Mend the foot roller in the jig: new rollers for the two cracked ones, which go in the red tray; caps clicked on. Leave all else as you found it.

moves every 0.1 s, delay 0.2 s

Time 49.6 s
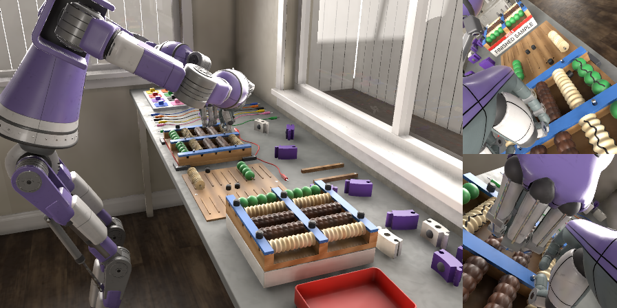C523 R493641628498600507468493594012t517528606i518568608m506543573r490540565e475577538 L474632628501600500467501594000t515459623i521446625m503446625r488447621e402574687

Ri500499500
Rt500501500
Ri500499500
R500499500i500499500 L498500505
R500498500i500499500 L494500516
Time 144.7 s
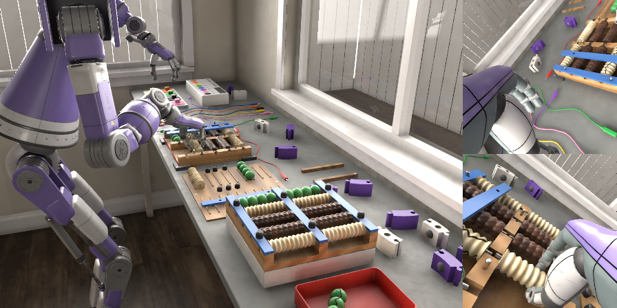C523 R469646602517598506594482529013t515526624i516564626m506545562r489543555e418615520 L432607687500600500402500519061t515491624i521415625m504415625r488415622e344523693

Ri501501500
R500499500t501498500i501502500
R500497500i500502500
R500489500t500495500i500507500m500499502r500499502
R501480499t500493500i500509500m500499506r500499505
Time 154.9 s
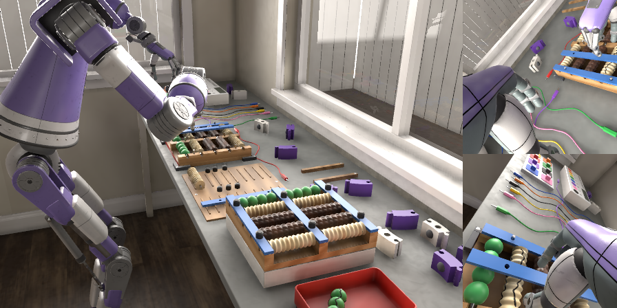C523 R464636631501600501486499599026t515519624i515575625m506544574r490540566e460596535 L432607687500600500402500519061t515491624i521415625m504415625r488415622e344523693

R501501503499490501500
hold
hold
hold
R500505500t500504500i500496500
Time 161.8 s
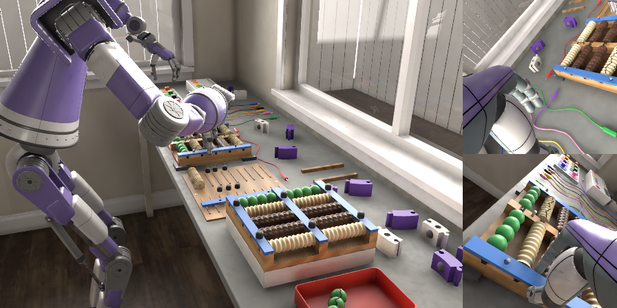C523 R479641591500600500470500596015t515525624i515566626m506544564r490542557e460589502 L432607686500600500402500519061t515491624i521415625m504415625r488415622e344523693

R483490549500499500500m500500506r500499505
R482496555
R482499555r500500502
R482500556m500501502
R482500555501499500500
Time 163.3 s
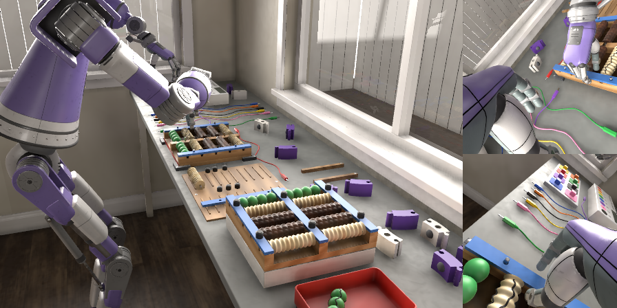C523 R460644649500600500468500595017t515525624i515570626m507544574r490540566e457595554 L432607686500600500402500519061t515491624i521415625m504415625r488415622e344523693

hold
Rt500504500i500493499
hold
Rt500504500i500494500
Rt500503500i501496500
Rt500503500i501496500
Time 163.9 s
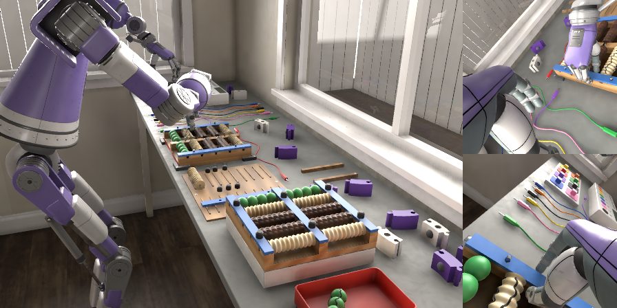C523 R460644649500600500468500595010t515528624i515563625m507544574r490540566e457595554 L432607687500600500402500519061t515491624i521415625m504415625r488415622e344523693

Rt500503500i500499500
Rt500501500i500497499
Rt500508498i501490497m500500498r500500499
Rt501515495i503483494m500500497r500500497
Rt501517494i503482493m500500497
R500498500t501517494i503481493m500500497r500500497
R500494500m500500497r500500497
R501490500t502517495m500500497
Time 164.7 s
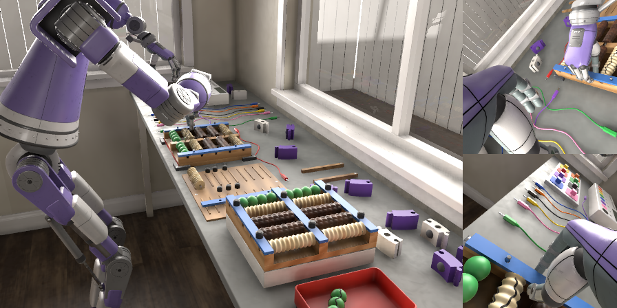C523 R460644649500600500468500595006t515531624i516561625m507544571r490540563e457595554 L432607687500600500402500519061t515491624i521415625m504415625r488415622e344523693

R501488500m500500497r500500497e506494499
R500485500
R500481500i503483494m500500497r500501497
R500481499
R500483500m500500497r500501498
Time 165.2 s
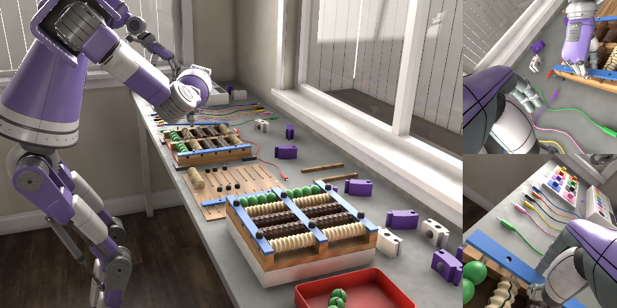C523 R460638649501600500468500595006t515531624i516560625m507544567r490540559e460593554 L432607687500600500402500519061t515491624i521415625m504415625r488415622e344523693

R500488500
Rm500501498r500501499
hold
hold
hold
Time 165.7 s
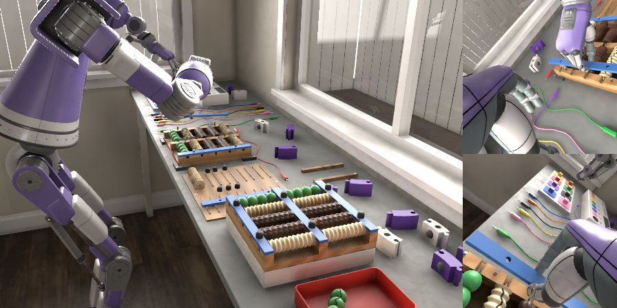C523 R460632649501600500468500595007t515531624i516560625m507545564r490542556e461591554 L432607687500600500402500519061t515491624i521415625m504415625r488415622e344523693

R503500490
R507500479
R511500466
R513500458
R516500452
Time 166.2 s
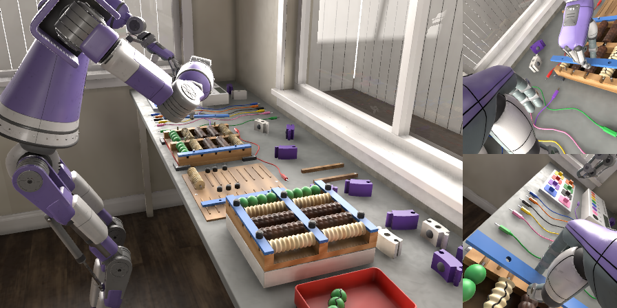C523 R462632643501600500468500595007t515531624i516561625m507545563r490542556e463592547 L432607687500600500402500519061t515491624i521415625m504415625r488415622e344523693

R516500451500500501500
R516500451
R516501452
R515506455
R513512461
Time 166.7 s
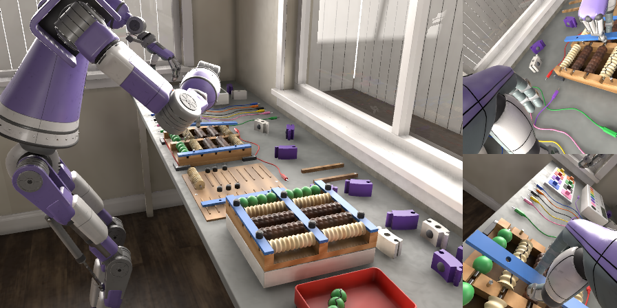C523 R470632619500600501468499595007t515531624i516561625m507545563r490542556e464592523 L432607687500600500402500519061t515491624i521415625m504415625r488415622e344523693

R507518476
R503520491
R500518500
R500513501
hold
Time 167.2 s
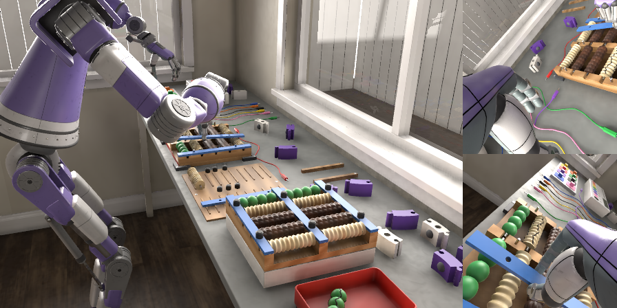C523 R474639606500600500468500595007t515531624i516561625m507545563r490542556e461593514 L432607686500600500402500519061t515491624i521415625m504415625r488415622e344523693

hold
R500501500
hold
hold
Rt501513496i502487495r500501500
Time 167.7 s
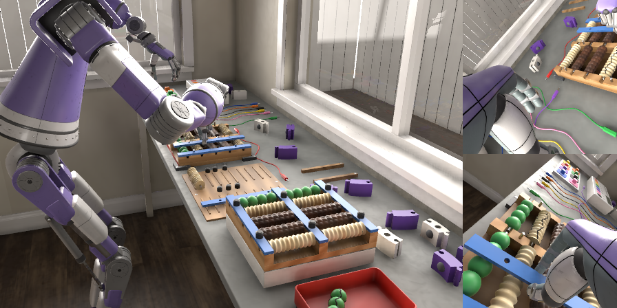C523 R474642606500600500468500595007t515531624i516560625m507545563r490542556e461593515 L432607687500600500402500519061t515491624i521415625m504415625r488415622e344523693

R500500500500501500500t501504499i501495499r500501500
Rt500499500i500501500r500499500
Rt500499500i500501500r500499500
R500500500t500498500i500502500
R500498500t500498500i500502500
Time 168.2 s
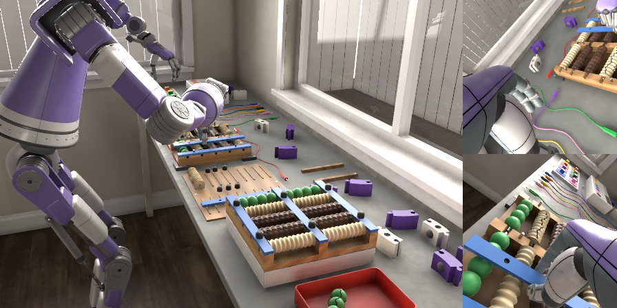C523 R474642606500600500469500595009t515529624i516562626m507545563r490542556e461593514 L432607687500600500402500519061t515491624i521415625m504415625r488415622e344523693

R500490500t500494500i499507500m500500502r500500502
R500483500500501500500t500493500i499508500r500499505
R499485502501506500500t500495500m500499504r500499505
R498491504501512499500m499500506r500499506
R496496506502517499500m499500506r500499505
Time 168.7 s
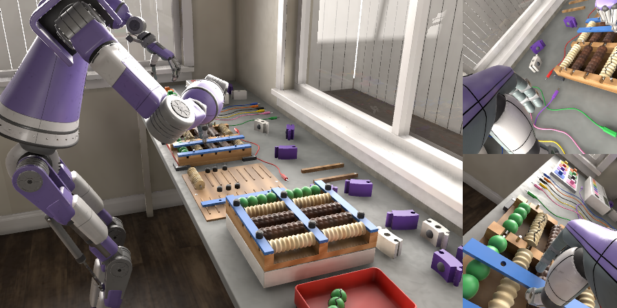C523 R474637606500600501472499596020t515522624i515570625m507545566r490541560e462592514 L432607687500600500402500519061t515491624i521415625m504415625r488415622e344523693

R495498508502519499500i500501500
R493499511502520499500m500500502r500500502
R491499514502521499500m500500502r500500501
R491499514503520499500
R491499514503520498500
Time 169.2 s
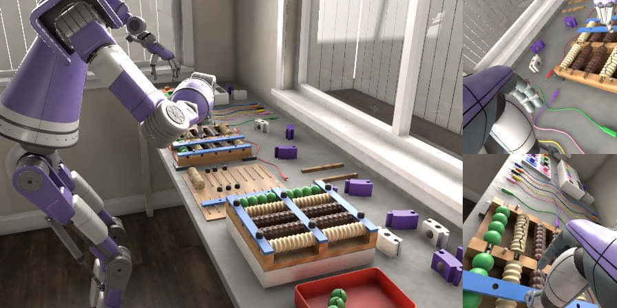C523 R471635611502600503504497600022t515522624i515572626m506545572r490540565e456597513 L432607687500600500402500519061t515491624i521415625m504415625r488415622e344523693

R492500513502520498500m500499501
R492500512502520499500
R493500511502520499500m500499501
R493500511502520499500m500500501e479515517
R493500511502520498500e478514519
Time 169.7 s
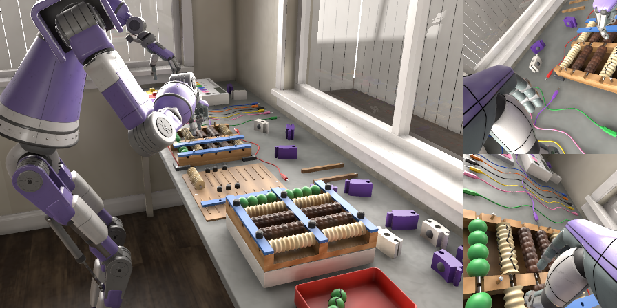C523 R467635617506600506539492592021t515522624i515572626m506544573r490540566e445606520 L432607687500600500402500519061t515491624i521415625m504415625r488415622e344523693

R493500511502520498500e477513520
R492500512502520498500
R492501512502520498500
R492501513502520499500
R493501513502520499500
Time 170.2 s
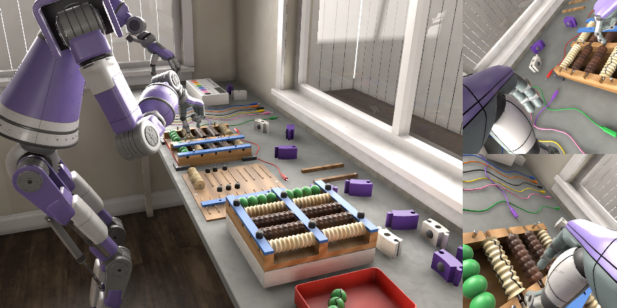C523 R464635623510599507566488574021t515522624i515572626m506544574r490540566e433613531 L432607686500600500402500519061t515491624i521415625m504415625r488415622e344523693

R493502512502520498500
R493503510502520498500
R494504509502520498500e480501523
R495504508502519499500e490499520
R496508506501512499500e500498512
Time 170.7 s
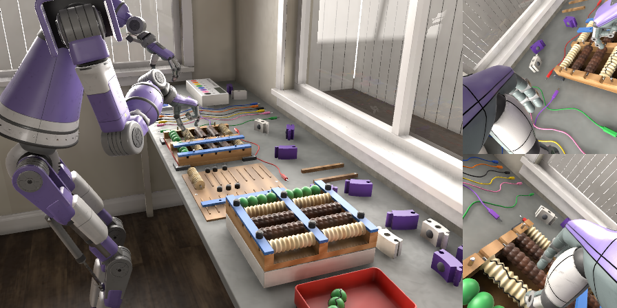C523 R460636629514599507587484546021t515522624i515572626m506544574r490540566e420615543 L432607687500600500402500519061t515491624i521415625m504415625r488415622e344523693

R498511504501506499500e505499505
R499508502e504499500
R500503501500500500500
hold
hold
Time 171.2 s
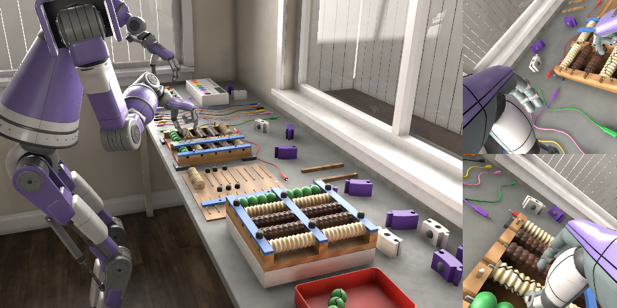C523 R459640631517598506593482531021t515522624i515572626m506544574r490540566e421614546 L432607686500600500402500519061t515491624i521415625m504415625r488415622e344523693

R499509500t500502500i500496500
R499516500t500504500i500494500
R499517500t500504500i500494500
R500512500t500504500i500494500
R500506500t500503500i500494500
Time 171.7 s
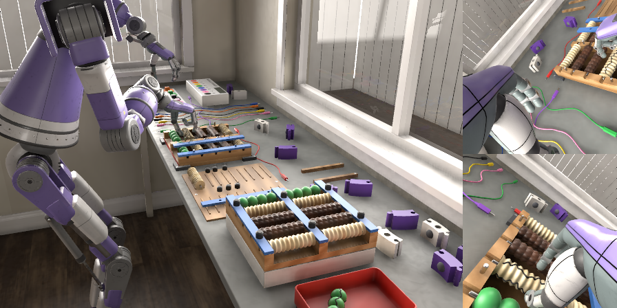C523 R459644631517598506593482532017t515524624i515568626m506544574r490540566e420615546 L432607687500600500402500519061t515491624i521415625m504415625r488415622e344523693

Rt500499500i500497499
Rt500506499i501492498m500500499r500500499
R500500499t501513497i502486496m500500497r500500497
R499493499t502517495i503482494
R500482499m500500497r500500497
